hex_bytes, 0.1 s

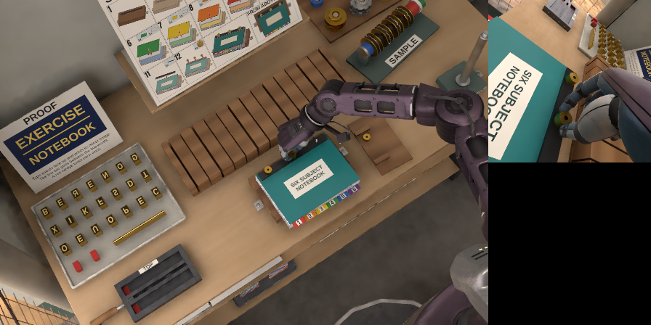R 1 1326 564, -1 100 -1, -92 -2 -39, 1, tips 7 32 104, 19 54 105, 6 37 58, -8 34 53, -18 33 47. Base. Camera 1413, -8 92 38, 100 9 0

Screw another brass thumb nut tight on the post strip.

800800800800800800FFF80E8137F3800800800800800800800800800800800800800800800
